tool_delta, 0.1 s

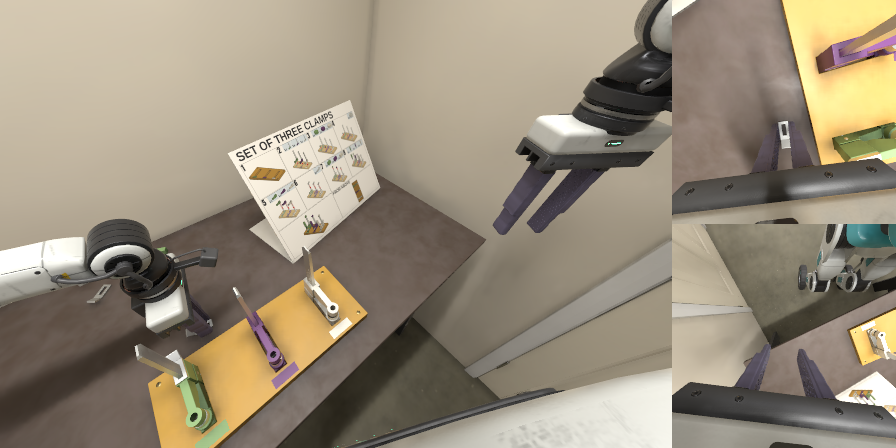R 301 272 264, 0 100 0, -100 0 -8, 50. L -280 498 187, 0 100 0, 53 0 -85, 17. Base. Camera 1340, 0 72 70, 100 0 0

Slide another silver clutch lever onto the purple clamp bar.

L500500495500500500483 B500500500
